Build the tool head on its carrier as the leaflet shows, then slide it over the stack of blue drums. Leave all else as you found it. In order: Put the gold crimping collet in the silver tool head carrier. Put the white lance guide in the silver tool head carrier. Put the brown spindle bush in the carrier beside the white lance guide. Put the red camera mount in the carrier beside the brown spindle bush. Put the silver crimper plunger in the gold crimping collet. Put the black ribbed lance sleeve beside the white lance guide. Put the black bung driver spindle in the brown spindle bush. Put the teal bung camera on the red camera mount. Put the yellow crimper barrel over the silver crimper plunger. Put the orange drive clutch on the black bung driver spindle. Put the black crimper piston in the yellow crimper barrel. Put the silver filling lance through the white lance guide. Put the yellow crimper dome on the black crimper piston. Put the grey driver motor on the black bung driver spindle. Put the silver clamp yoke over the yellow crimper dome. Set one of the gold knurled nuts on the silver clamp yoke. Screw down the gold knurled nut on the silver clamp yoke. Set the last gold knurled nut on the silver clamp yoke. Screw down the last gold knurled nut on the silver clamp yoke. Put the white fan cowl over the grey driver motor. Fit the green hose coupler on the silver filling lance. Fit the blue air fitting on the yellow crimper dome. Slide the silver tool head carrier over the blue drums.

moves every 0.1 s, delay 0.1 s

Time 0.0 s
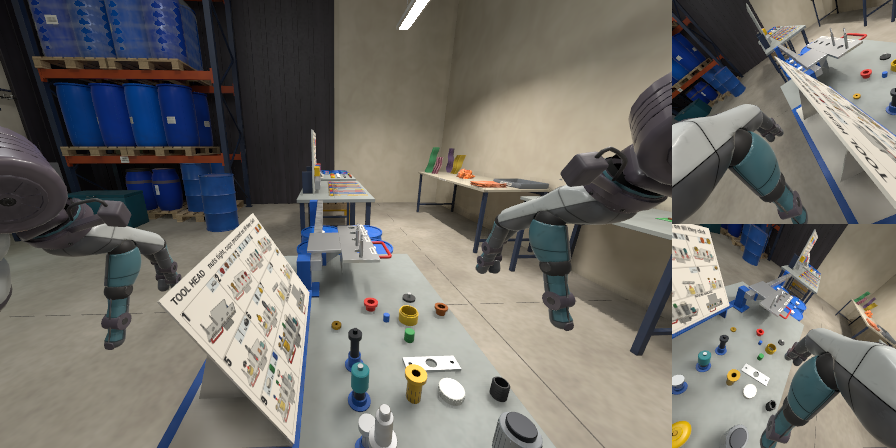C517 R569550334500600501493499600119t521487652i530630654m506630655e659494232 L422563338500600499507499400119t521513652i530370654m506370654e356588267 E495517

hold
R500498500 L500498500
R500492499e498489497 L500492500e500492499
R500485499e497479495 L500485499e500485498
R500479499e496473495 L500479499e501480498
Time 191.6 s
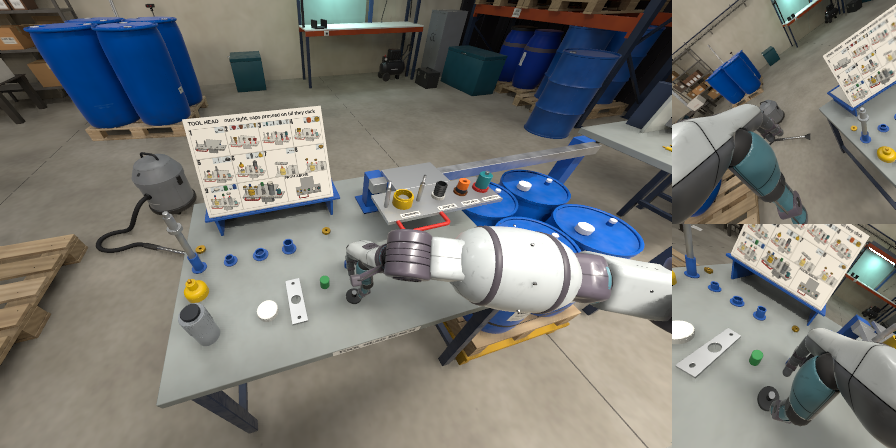C544 R514643345496600498471501596029t521524653i522592655m509554593e638587297 L337553316500600500525500403119t521514652i530370654m506370654e333554192 E486544

R499505499502502496500
hold
hold
R500501499500500499500
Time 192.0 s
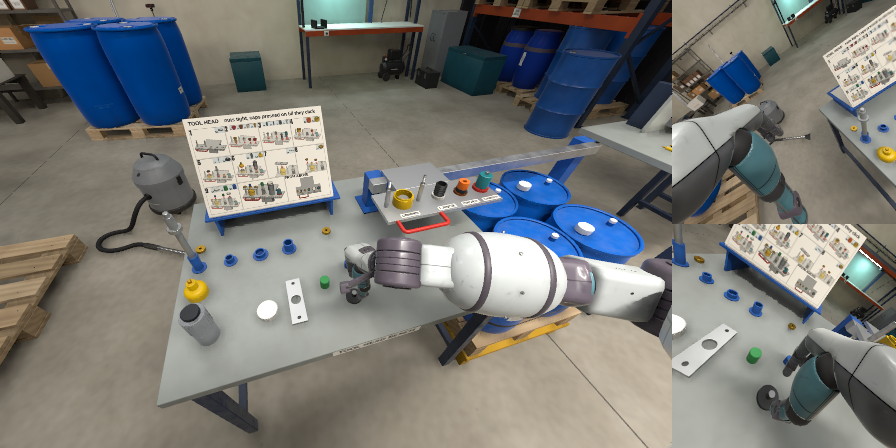C544 R514644345499600500473500596029t521524653i522592655m509554593e636589298 L337553316500600500525500403119t521514652i530370654m506370654e333554192 E486544

hold
hold
R499510498t500501500i500497500
R499520496t500505500i501494500
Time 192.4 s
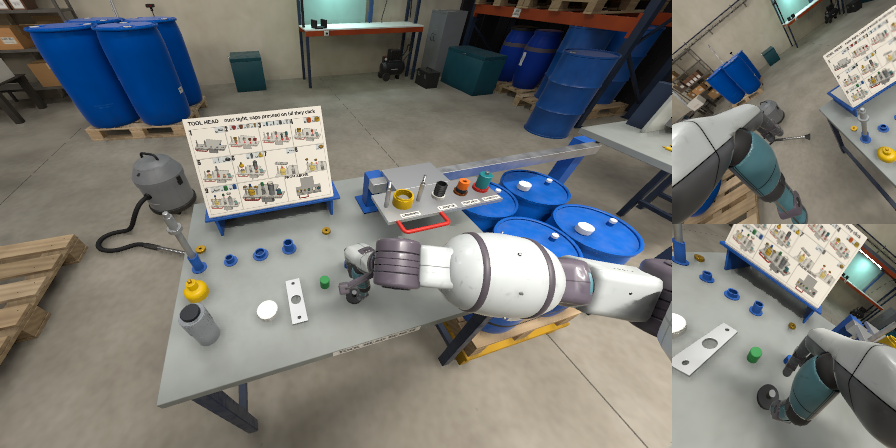C544 R513646344500600500473500596029t521524653i522591655m509554593e636590298 L337553316500600500525500403119t521514652i530370654m506370654e333554192 E486544

R500522497t500508500i501491500
R500517499t500510500
R500510499t500504500i501493500
Rt500504500i500496500
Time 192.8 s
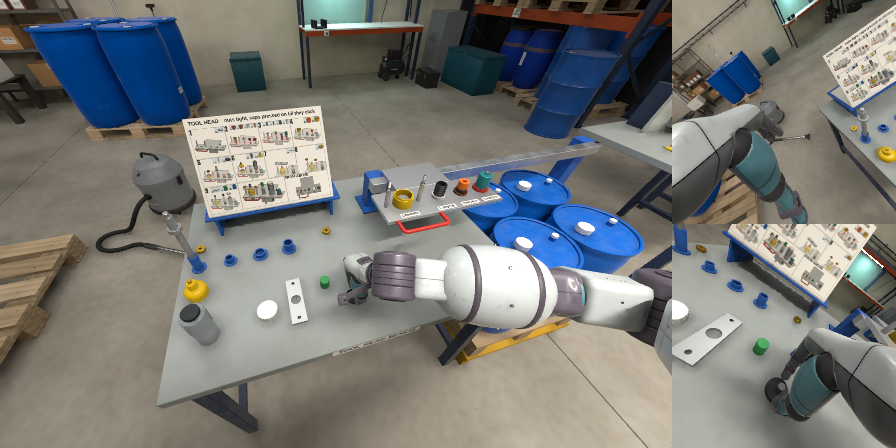C544 R513654343500600500473500596015t522533653i523582655m509554593e635593296 L337553316500600500525500403119t521514652i530370654m506370654e333554192 E486544

Rt500501499i500497499
Rt500508498i501492498m500500498
Rt501511497i502489497m500499496
Rt501514497i502486496
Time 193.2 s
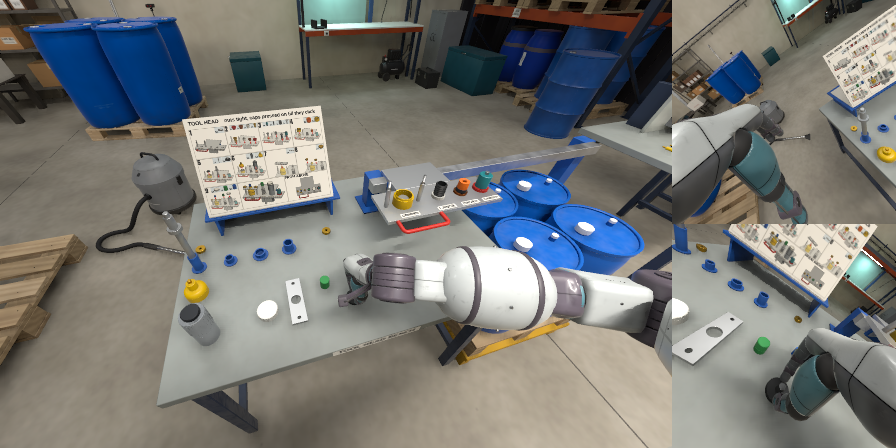C544 R513654343500600500473500596009t522536653i524577654m509554591e635593296 L337553316500600500525500403119t521514652i530370654m506370654e333554192 E486544

Rt501516496i502485495m500500496
Rm500500496
R500499500m500500496
R500493500m500500496
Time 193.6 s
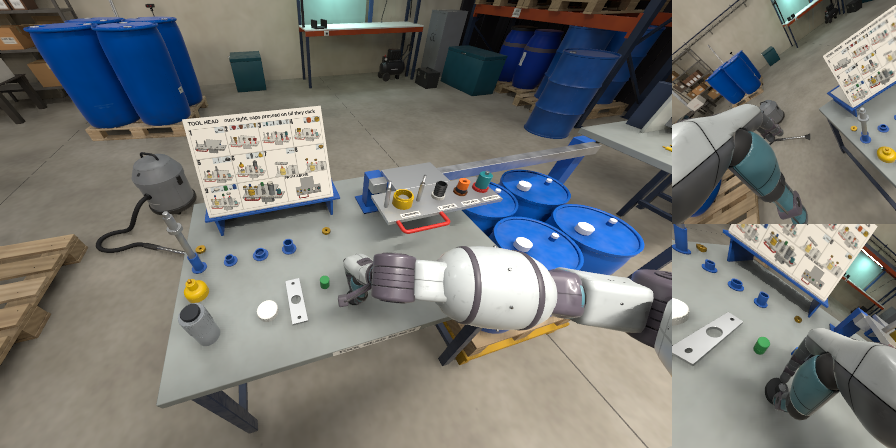C544 R513653343500600500473500596008t522537653i524577654m509554586e635593296 L337553316500600500525500403119t521514652i530370654m506370654e333554192 E486544

R500486500m500500496e501492505
R500480500
R500478500m500500496
R500486500
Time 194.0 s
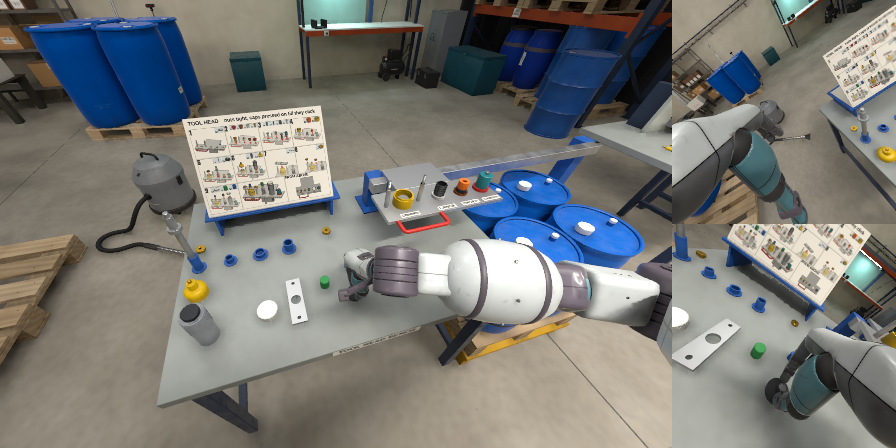C544 R513647343500600500473500596008t522537653i524577654m509554582e636590297 L337553316500600500525500403119t521514652i530370654m506370654e333554192 E486544

hold
Rm500502499
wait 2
R500499500
hold
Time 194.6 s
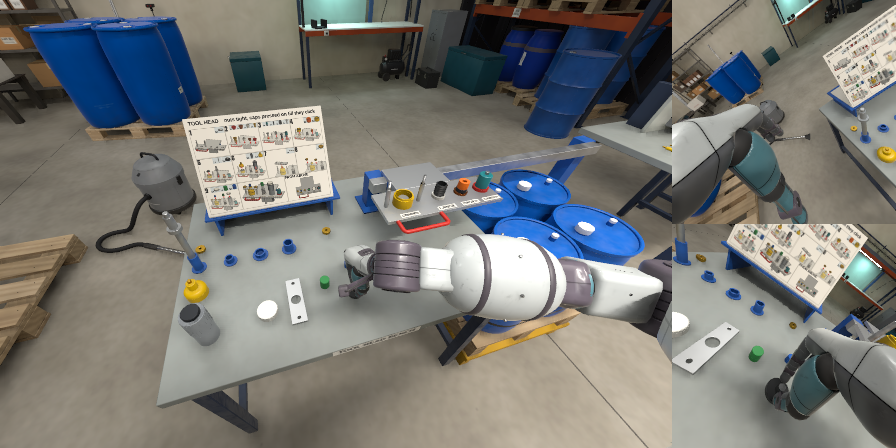C544 R513645343500600500473500596009t521537653i524577654m509556579e636589298 L337553316500600500525500403119t521514652i530370654m506370654e333554192 E486544

hold
hold
R500490501
R502478503
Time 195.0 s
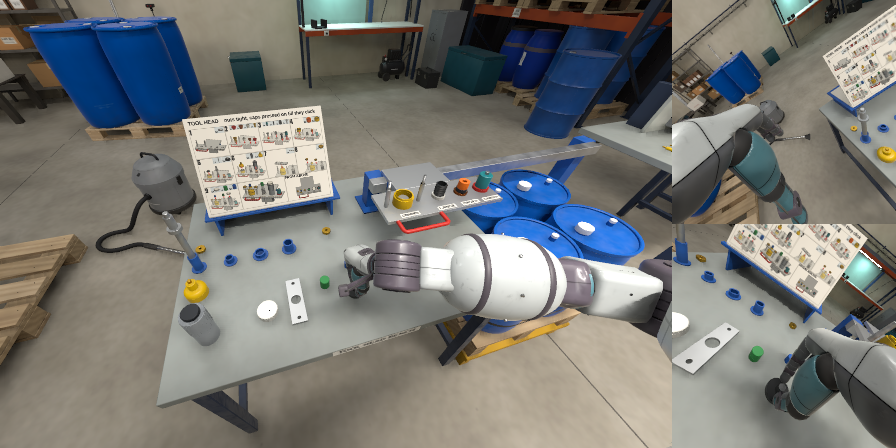C544 R513643343500600500473500596009t521537653i524577654m509556579e636589298 L337553316500600500525500403119t521514652i530370654m506370654e333554192 E486544

R507465508499500500500
R513459513e511474504
R519456519e515468502
R523457523
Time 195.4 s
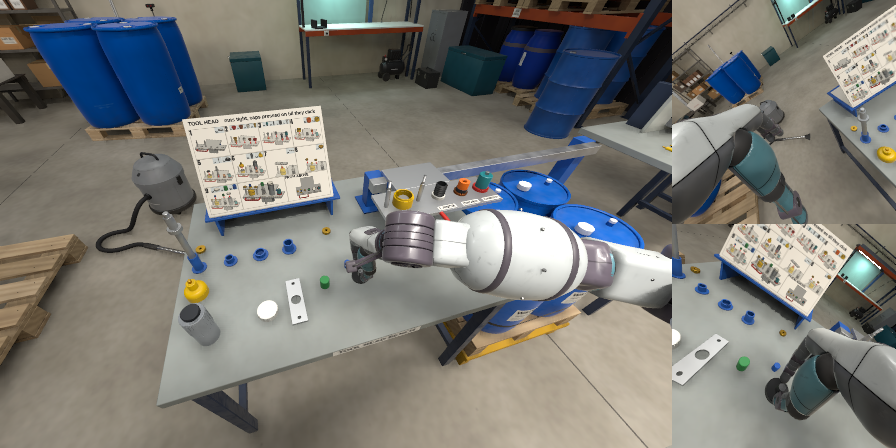C544 R519627348500600500473500596009t521537653i524577654m509556579e640579300 L337553316500600500525500403119t521514652i530370654m506370654e333554192 E486544

R525460526499500500500
R525462529
R524464532499500500500
R523465534t501510497i501491498
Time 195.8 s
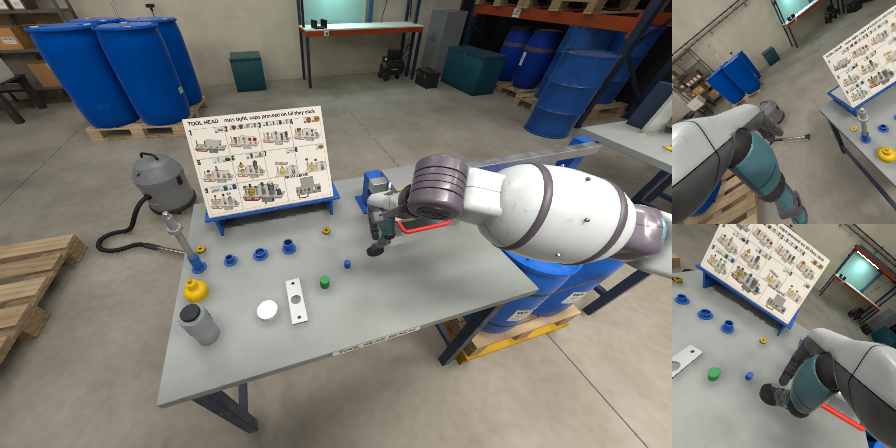C544 R528612359500600499473501596000t522547650i525566651m509556579e645570298 L337553316500600500525500403119t521514652i530370654m506370654e333554192 E486544

R522466535
R521467536t499492503i498510504m499499514e503482502
R521467537499500500500t499495503i498507503
R520468539t499497503i499504503
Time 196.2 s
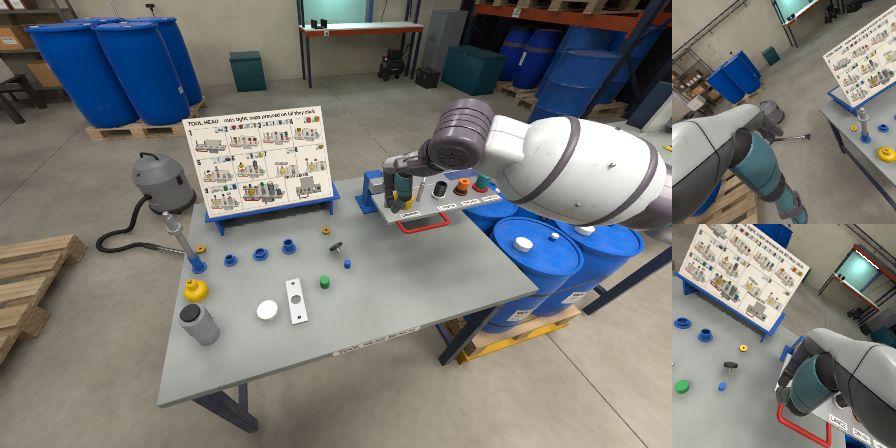C544 R537598374500600498473502596000t522545651i525569653m509554587e647563298 L337553316500600500525500403119t521514652i530370654m506370654e333554192 E486544

R520472541t500503501
R520476541t500505500i500496500
R519488538t500505500i501494500
R516504533t500504500
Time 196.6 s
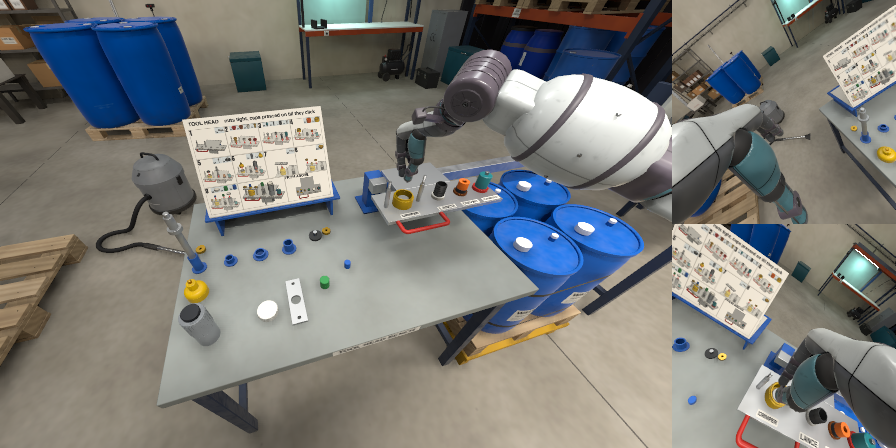C544 R546586391500600497472503596000t521547653i524569655m508555593e645559302 L337554316500600500525500403119t521514652i530370654m506370654e333554192 E486544

R512521524500500500500t500504500
R507531515t500506498i501493498m500500499
R503530506t501512496i502486495m500499496e502506496
R501521501t502518493i503480492
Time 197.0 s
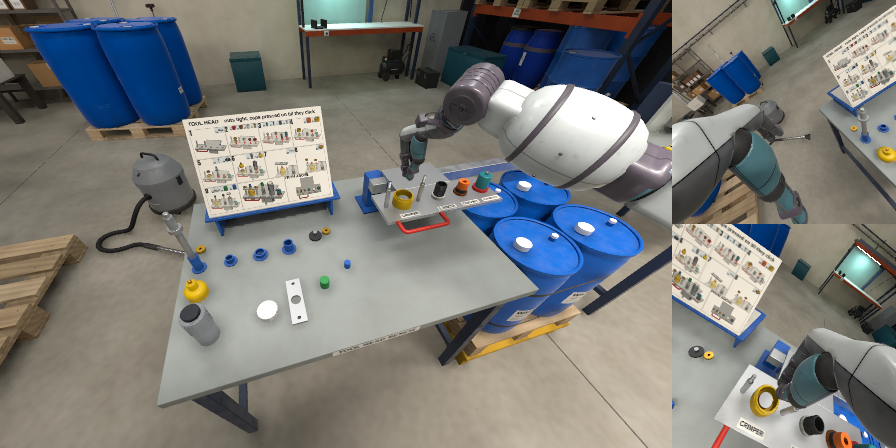C544 R551595400500600496472504596000t521550653i525566655m508555592e643562303 L337554316500600500525500403119t521514652i530370654m506370654e333554192 E486544

R500509500t502517494m500500496
Ri503482493m501500496
R500500500m501500496
Rm500500496
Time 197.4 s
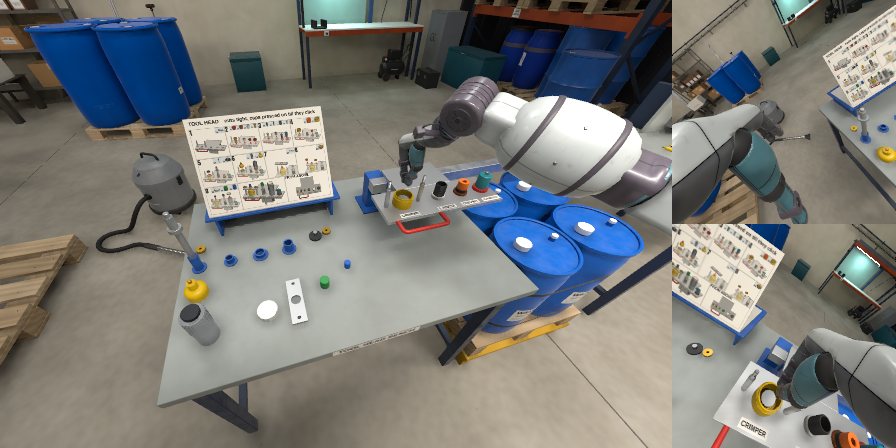C544 R551599400500600496472503596000t521551653i525564655m509554587e644563302 L337554316500600500525500403119t521514652i530370654m506370654e333554192 E486544

Rm500500496
Rm500500496
Rm500500496
Rm500501497
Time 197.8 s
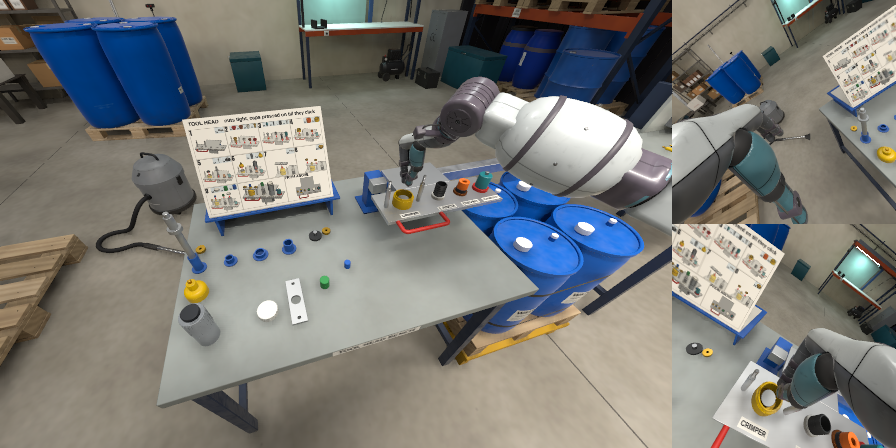C544 R551599400500600496472503596000t521550653i525564655m509554581e644563302 L337554316500600500525500403119t521514652i530370654m506370654e333554192 E486544

R499498500t502516494i503483493
R498490500500501500500t501506497i501493497m500500502
R496480501t500487500i498513500m500499508
R487474504500502500500t501476501i497523501m500498510
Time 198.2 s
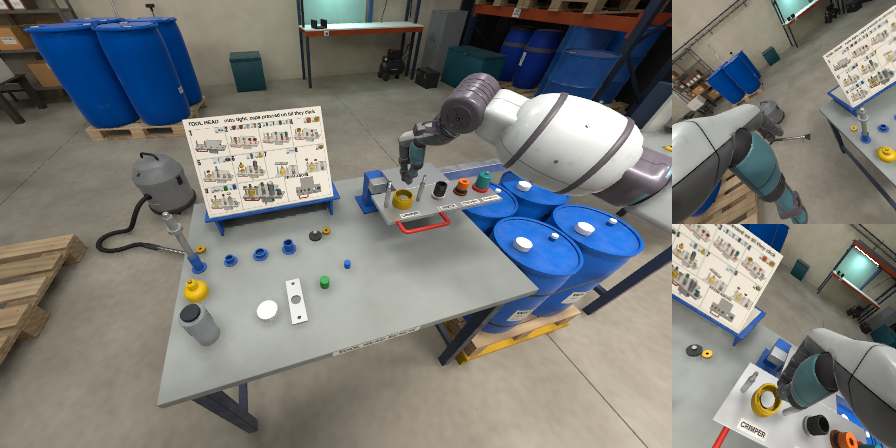C544 R550596400500600497473503596000t521550653i525565655m509555581e644563302 L337553316500600500525500403119t521514652i530370654m506370654e333554192 E486544

R475475508500502500500t501476501i497526500m500499509
R462484512500502500500t500484500m500500503
R454497514501502499500m500501503e464506532
R451511512501503499500e463509529
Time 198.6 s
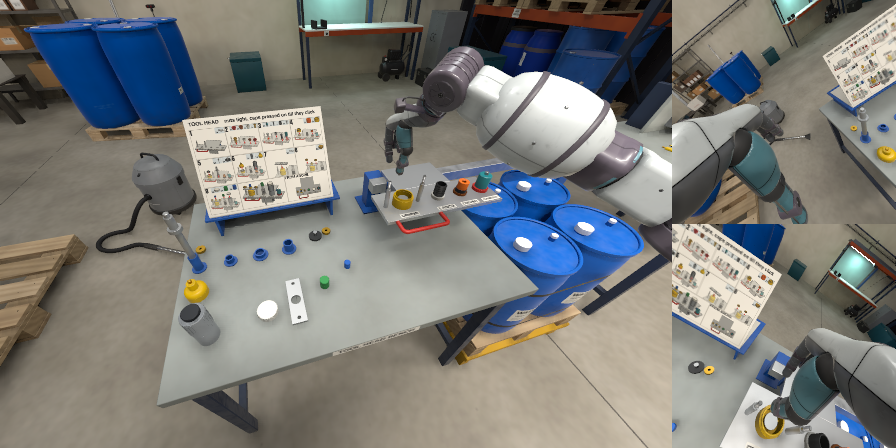C544 R538588404499600497476503597027t521525653i522591655m509553590e635563311 L337553316500600500525500403119t521514652i530370654m506370654e333554192 E486544

R452519509e465512524
R454526503501502500500m500501501
R457531500501503500500
R460534498501503500500
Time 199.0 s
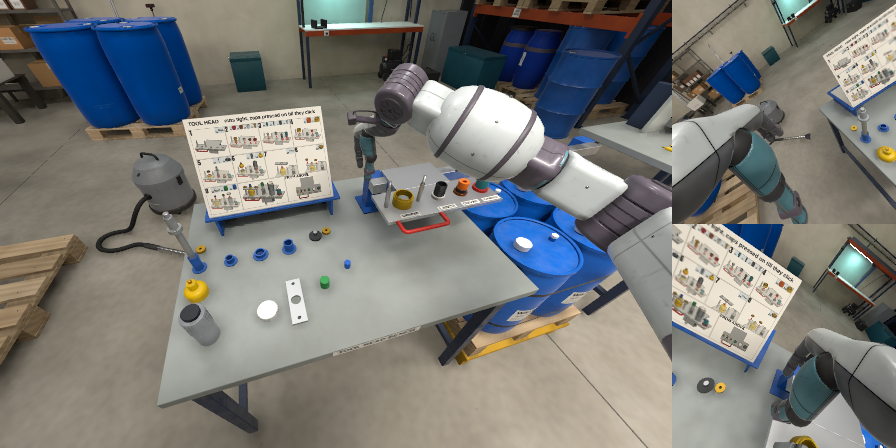C544 R516598407500600497480503598030t521523653i522592655m509554593e617570323 L337554316500600500525500403119t521514652i530370654m506370654e333554192 E486544

R462537496501503500500
R463538495e475519507
R464540494501502500500e475519506
R466539494501503500500e475520505
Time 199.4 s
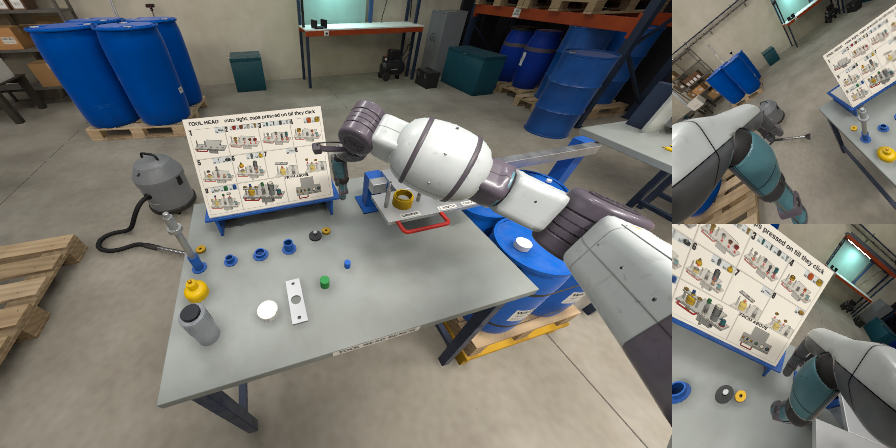C544 R502612406500600498483502599030t521523653i522592655m509555593e608577326 L337554316500600500525500403119t521514652i530370654m506370654e333554192 E486544

R467542493501503500500e475522503
R470543494501503500500e476522501
R473543494501502500500
R479540495501502500500
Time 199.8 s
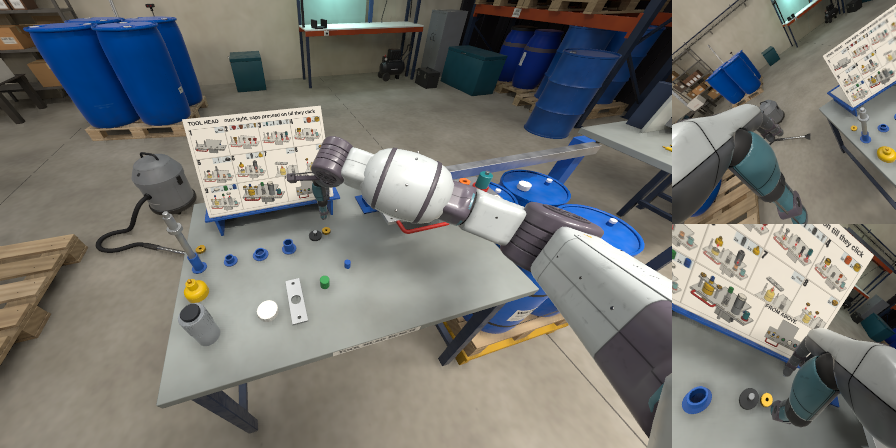C544 R487633403500600498488502599030t521523653i522592655m509555593e595588328 L337553316500600500525500403119t521514652i530370654m506370654e333554192 E486544

R485535497501502500500
R493525499
R498515499
hold
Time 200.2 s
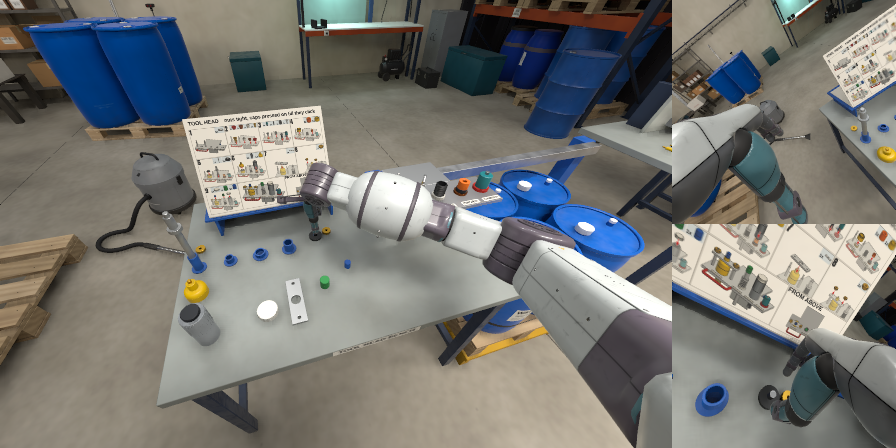C544 R482643402500600499490501599030t521523653i522592655m509555593e590593326 L337553316500600500525500403119t521514652i530370654m506370654e333554192 E486544

R500502500
hold
hold
hold
R501509500t500503500i500497500e501501499
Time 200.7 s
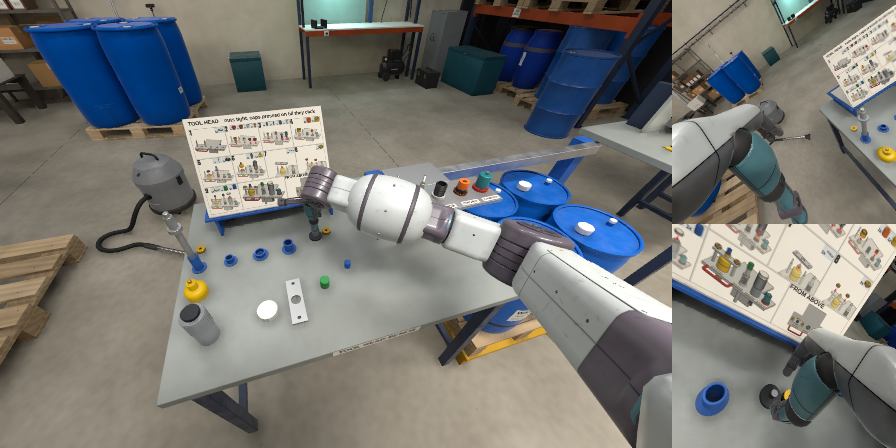C544 R482644402500600499490501599030t521523653i522592655m509555593e590594326 L337553316500600500525500403119t521514652i530370654m506370654e333554192 E486544

R501518500t500507500i500494500e500504497
R501521500t500510500i501491500e500506496
R500516500t500501500i500499500
R500510500t501505499i501494499m500500498
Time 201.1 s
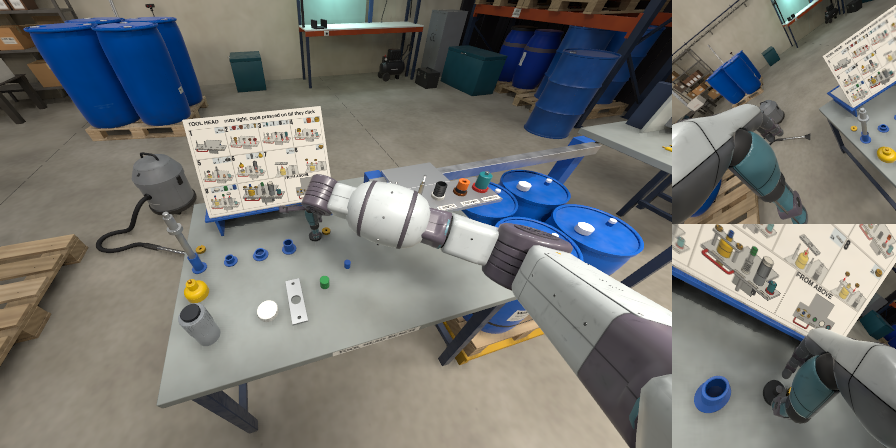C544 R483651402500600499490501599019t521531653i523585655m509555593e590595325 L337554316500600500525500403119t521514652i530370654m506370654e333554192 E486544

Rt500500501i500498500m499500500
Rt500503500i500497500m500500501
Rt500503501i500498501
Rt500504499i500497499m500499500
